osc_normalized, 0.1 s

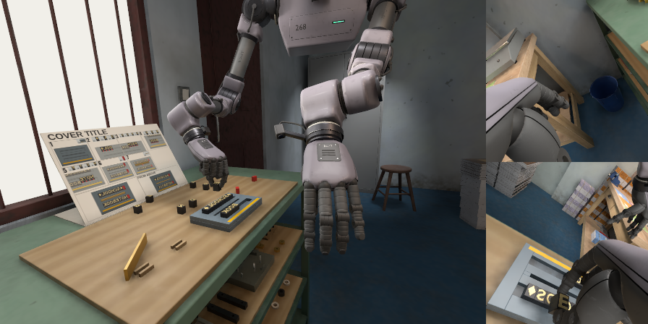R 376 -307 92, 0 0 -100, 42 91 0, 6, tips 14 31 124, 22 61 125, 5 45 63, -12 42 56, -28 40 51. L 621 -39 105, 0 0 -100, -100 0 0, 96, tips 15 12 123, 26 -105 124, 5 -106 125, -16 -106 122, -40 -102 103. Base. Camera 990 -59 292, -95 -25 -21, -24 97 -5

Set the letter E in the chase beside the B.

[0.052, 0.119, -0.030, 0.000, 0.000, 0.000, 1.00, 0.000, 0.000, 0.000, 0.000, 0.000, 0.000, 0.000, 0.000, 0.000, 0.000, 0.000, 0.000, 0.000, 0.000, 0.000, 0.000, 0.000, 0.000, 0.000, 0.000, 0.000, -1.00, 0.000, 0.000, 0.000, 0.000, 0.000, 0.000, 0.000, 0.000, 0.000, 0.000, 0.000, 0.000, 0.000, 0.000, 0.000, 0.000, 0.000, 0.000]
